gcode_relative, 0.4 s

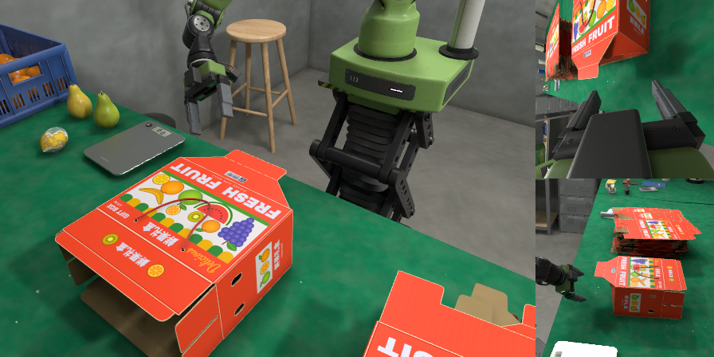R 419 -222 911, 53 59 -62, 19 -79 -59, 94. Camera 996 371 1370, -64 -48 -61, -60 80 -1

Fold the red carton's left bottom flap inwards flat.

M2
